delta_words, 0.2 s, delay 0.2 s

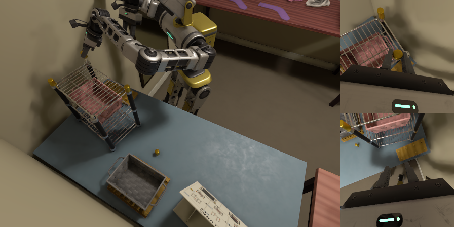R -227 566 865, -26 91 -33, -78 0 62, 40. L -425 573 751, -62 78 -9, -13 2 99, 25. Base. Camera 986, -2 82 57, 100 2 0

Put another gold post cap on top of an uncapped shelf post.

R right 0 tipaway 0 L left 26 down 33 away 41 tipaway 1 cw 7 tipright 1 close 25
